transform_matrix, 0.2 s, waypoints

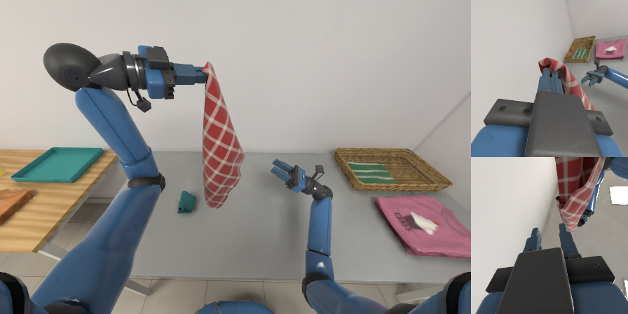R 551 -161 1155, 29 86 42, -95 32 0, 37. L 531 86 1492, 51 -84 -17, -76 -35 -56, 3. Base. Head 0 42. Camera 113 0 1601, 74 0 -67, 0 -100 0
right matrix: 0.135 -0.947 0.291 0.551 0.402 0.321 0.858 -0.161 -0.906 0.002 0.424 1.155; gripper: 0.037
left matrix: -0.406 -0.755 0.515 0.531 -0.417 -0.348 -0.840 0.086 0.813 -0.556 -0.173 1.492; gripper: 0.003
base: 0.000 0.000 0.000
head: 0.000 0.734

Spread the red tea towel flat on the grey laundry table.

right matrix: 0.134 -0.947 0.291 0.552 0.402 0.321 0.857 -0.161 -0.906 0.002 0.424 1.155
left matrix: -0.406 -0.755 0.515 0.532 -0.416 -0.349 -0.840 0.086 0.814 -0.555 -0.173 1.492; gripper: 0.000
base: -0.009 -0.052 0.000
head: 0.000 0.736
